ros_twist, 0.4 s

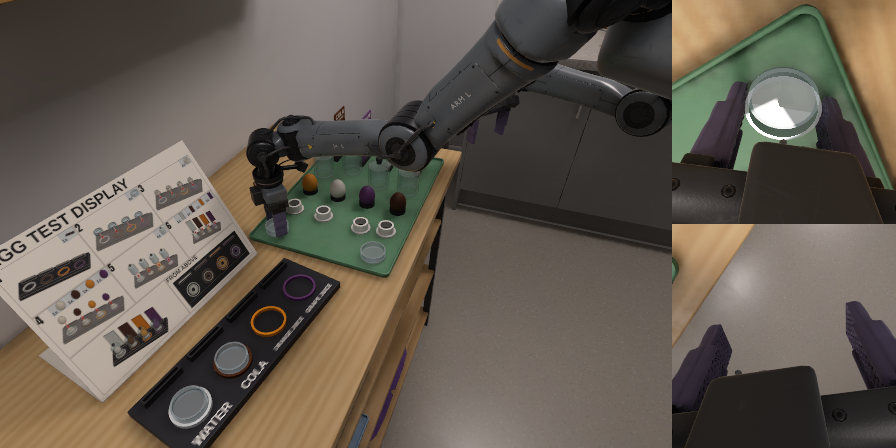R 523 -148 92, 0 0 -100, 0 -100 0, 94. L 514 502 26, 0 0 -100, 100 -1 0, 57. Base. Camera -299 709 680, 71 -32 -63, -44 -89 -4

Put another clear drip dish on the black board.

right_twist: {linear: {x: 0.000, y: 0.000, z: 0.000}, angular: {x: 0.00, y: 0.00, z: 0.00}}
right_gripper: {position: 0.094}
left_twist: {linear: {x: -0.002, y: 0.001, z: 0.021}, angular: {x: 0.00, y: 0.00, z: 0.00}}
left_gripper: {position: 0.050}
cmd_vel: {linear: {x: 0.000, y: 0.000}, angular: {z: 0.000}}
